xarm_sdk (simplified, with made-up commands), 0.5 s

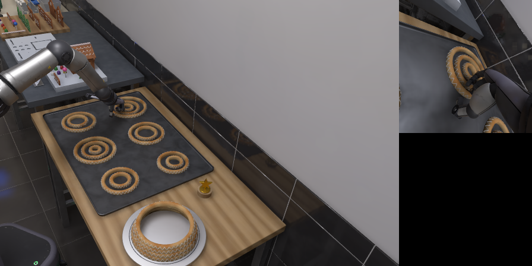R 591 -298 23, 0 0 -100, 99 -10 0, 19, tips 14 17 90, 14 62 91, 5 36 62, -8 34 55. Base. Camera -652 -1095 1022, 77 23 -60, 35 -93 9
arm.set_servo_cartesian([590.8, -297.7, 23.3, -179.7, 0.1, 84.2])
arm.set_gripper_position(201)
arm.move_thumb(13.9, 17.4, 90.4)
arm.move_index(13.7, 61.7, 91.3)
arm.move_middle(5.3, 36.3, 61.9)
arm.move_ring(-8.4, 33.7, 55.4)
base.move(0.0, 0.0, 0.0)

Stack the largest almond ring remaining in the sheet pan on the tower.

arm.set_servo_cartesian([592.1, -297.5, 13.4, -180.0, -0.4, 84.2])
arm.set_gripper_position(202)
arm.move_thumb(13.6, 17.6, 90.4)
arm.move_index(13.8, 61.2, 91.2)
arm.move_middle(5.3, 36.4, 62.0)
arm.move_ring(-8.4, 33.7, 55.5)
base.move(-0.1, -0.1, 0.0)
